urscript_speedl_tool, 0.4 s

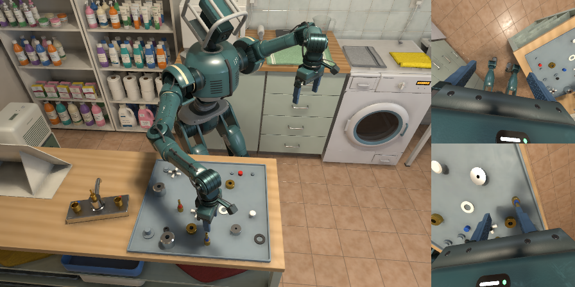R -35 880 568, 0 100 1, -35 1 -94, 54. L 337 644 979, 0 100 0, -76 0 -64, 110. Base. Camera 1837, -1 68 74, 100 2 0

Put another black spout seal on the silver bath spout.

speedl(in_tool([0.000, 0.000, 0.000, 0.00, 0.00, 0.00]), a=5) # right
rq_move(131) # right
speedl(in_tool([0.000, 0.000, 0.000, 0.00, 0.00, 0.00]), a=5) # left
rq_move(0) # left
set_base([0.124, 0.131, 0.020])
